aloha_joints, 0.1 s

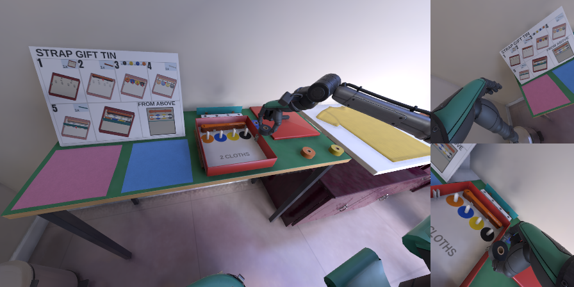R joints 96 92 -80 112 81 -56 18, 519 -404 81, 0 1 -100, 100 8 0, 27, tips 15 17 124, 15 74 125, 7 44 63, -10 42 57, -22 41 51. L joints 104 68 -37 108 82 -111 32, 461 330 349, 0 0 -100, -100 0 0, 96, tips 15 12 123, 21 -106 124, 4 -106 125, -13 -107 122, -28 -104 102. Torso joints 154. Base. Head -22 30. Camera 190 -34 396, 65 -33 -69, -37 -93 9
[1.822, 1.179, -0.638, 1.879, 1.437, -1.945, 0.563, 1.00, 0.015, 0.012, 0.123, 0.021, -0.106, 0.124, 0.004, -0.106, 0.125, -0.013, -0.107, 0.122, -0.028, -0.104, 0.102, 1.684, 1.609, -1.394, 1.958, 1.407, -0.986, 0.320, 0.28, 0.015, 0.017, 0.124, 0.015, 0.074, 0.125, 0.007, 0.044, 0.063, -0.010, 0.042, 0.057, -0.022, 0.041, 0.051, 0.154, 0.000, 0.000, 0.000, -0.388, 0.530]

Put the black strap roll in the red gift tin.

[1.822, 1.180, -0.637, 1.879, 1.438, -1.946, 0.564, 1.00, 0.015, 0.012, 0.123, 0.021, -0.106, 0.124, 0.004, -0.106, 0.125, -0.013, -0.107, 0.122, -0.028, -0.104, 0.102, 1.673, 1.452, -1.377, 1.876, 1.326, -1.020, 0.421, 0.12, 0.016, 0.030, 0.122, 0.016, 0.062, 0.123, 0.007, 0.044, 0.063, -0.010, 0.042, 0.056, -0.021, 0.041, 0.052, 0.154, 0.000, 0.000, 0.000, -0.388, 0.530]
